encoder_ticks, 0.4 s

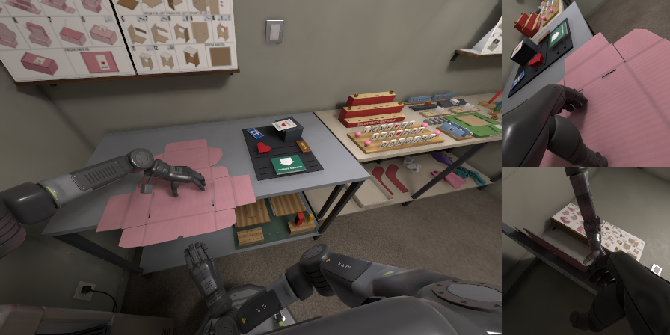R joints 28 5 -112 82 -79 -85 112, 295 137 749, 82 34 -46, 42 18 89, 56, tips 15 11 124, 21 80 125, 4 83 125, -12 82 122, -27 86 109. L joints 80 37 -100 72 122 -48 -64, 529 143 816, 0 -2 -100, -14 99 -2, 90, tips 15 6 124, 21 -99 126, 5 -98 125, -12 -100 122, -28 -100 105. Torso joints 290. Base. Head -12 44. Camera 90 -15 1381, 67 -15 -73, -21 -98 1
2370,2104,779,2979,1154,1075,3320,56,15,11,124,21,80,125,4,83,125,-12,82,122,-27,86,109,2964,2470,912,2872,3430,1500,1318,90,15,6,124,21,-99,126,5,-98,125,-12,-100,122,-28,-100,105,290,0,0,2048,1912,2554

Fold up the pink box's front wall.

2385,2085,806,2927,1165,1112,3356,50,15,15,124,21,78,125,4,80,125,-12,80,122,-27,82,109,2961,2466,908,2867,3427,1500,1319,90,15,6,124,21,-99,126,4,-100,125,-13,-101,122,-28,-100,104,290,0,0,2048,1912,2554
